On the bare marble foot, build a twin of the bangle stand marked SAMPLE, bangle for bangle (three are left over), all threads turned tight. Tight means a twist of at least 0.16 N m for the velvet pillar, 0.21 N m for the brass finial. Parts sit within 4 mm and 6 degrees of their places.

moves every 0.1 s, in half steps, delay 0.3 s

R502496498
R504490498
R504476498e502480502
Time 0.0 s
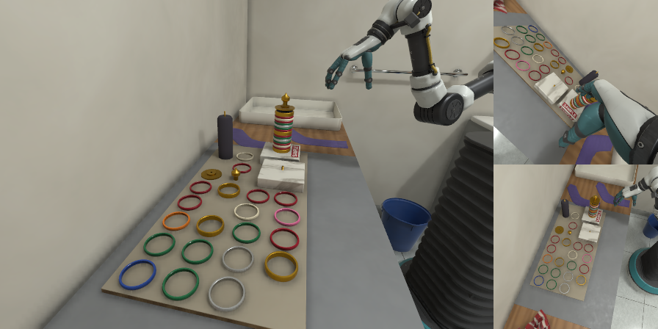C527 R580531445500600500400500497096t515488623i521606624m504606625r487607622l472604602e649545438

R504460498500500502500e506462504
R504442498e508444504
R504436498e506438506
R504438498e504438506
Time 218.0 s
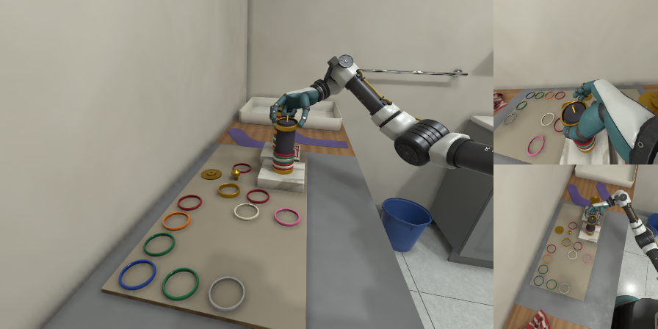C527 R533557432468563429406490533065t515507624i524587626m506587626r490540562l478540556e618559399

R504562496t500503500i500497500m500498500
R504548496
R502526496
Rt500503500i500497500m500498500
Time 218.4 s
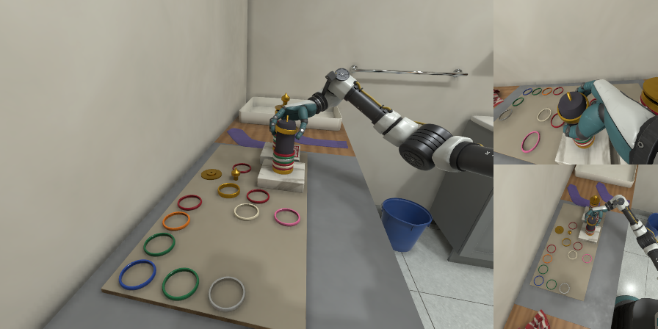C527 R533567432468563429406490533062t515510624i524588626m506585625r490540562l478540556e622562400

hold
R504496496t500502500
Rt501501500
Rt501500500i499499500r500500501l501500501
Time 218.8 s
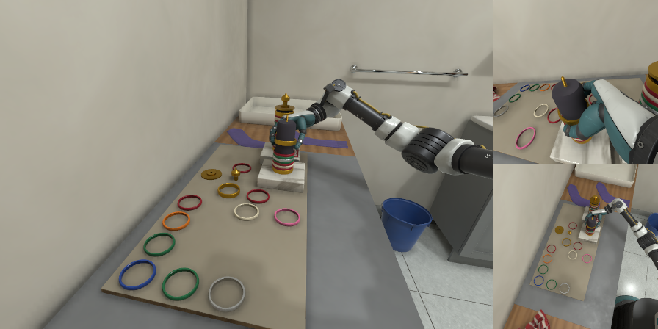C527 R533574432468563429406490533059t515511624i524587626m506584625r490540562l478540556e624564400

Ri500499500
Rt499500500i500499500m500499500r500501500l500499500
Rt500499500i500502500m500502500r500500499l500500499
Rt500496500i500504500m500504500
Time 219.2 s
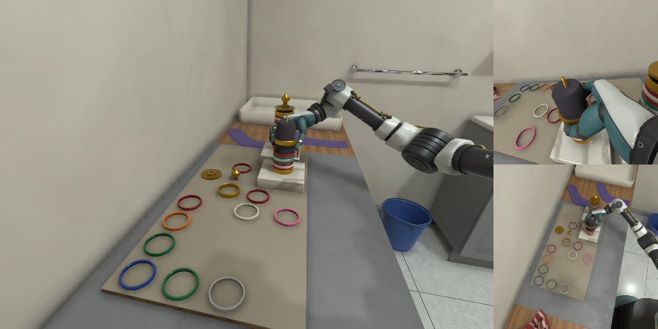C527 R533574432468563429406490533058t515512624i524586626m506583626r490540562l479540556e624564400

Rt500492500i500507500m500508500r500499500
Rt500491500m500508500r500500502l500500502
R502496496i500502500r500500502
Rr500500502l500499502
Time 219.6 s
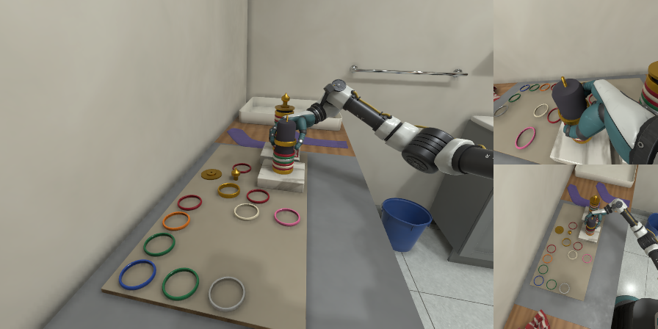C527 R533574432468563429406490533066t515508624i524590626m506587626r490540562l478540556e624564400

Rr500500502l500500501
Rr500500502l501500501
Rl501500501
hold
hold
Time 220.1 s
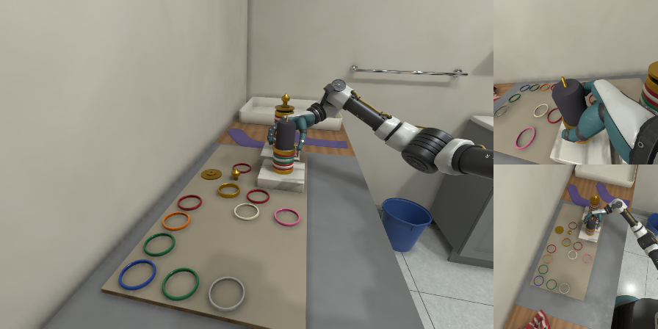C527 R533574432468563429406490533076t515501624i524593626m506592626r490540565l478539559e624564400

R511474511500502500500t500502500m500499500
R517450525500506500500t501507501i499498500m500497500r500500499l500500499
R519414525500512500500t500503500i500499500m500499500r500500501l500500501
R512394507500518500500t500499500i500499500
R497382482500526500500r500500501l500500501
R478386457498530502500
